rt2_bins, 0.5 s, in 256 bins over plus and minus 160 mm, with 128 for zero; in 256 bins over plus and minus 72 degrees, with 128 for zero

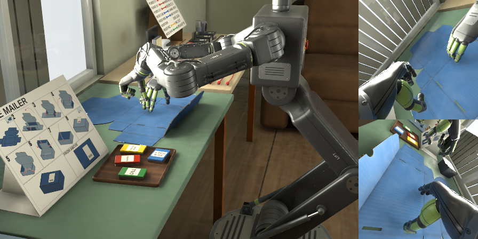R 502 -45 24, 1 2 -100, 32 95 2, 96, tips 21 -9 123, 21 106 124, 6 98 126, -13 107 122, -28 104 102. L 521 164 110, -3 1 -100, -95 30 4, 31, tips 16 -15 107, 16 -78 107, 6 -43 74, -10 -40 66, -22 -39 60. Base. Camera -142 1770 727, 27 -89 -37, -96 -29 -1

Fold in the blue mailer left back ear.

0 110 139 129 128 129 154 0 124 125 128 128 128 128 127 134 127 128 128 128 128 128 128 189 157 63 132 141 136 173 128 128 128 128 128 128 128 128 128 128 128 128 128 128 128 128 128 128
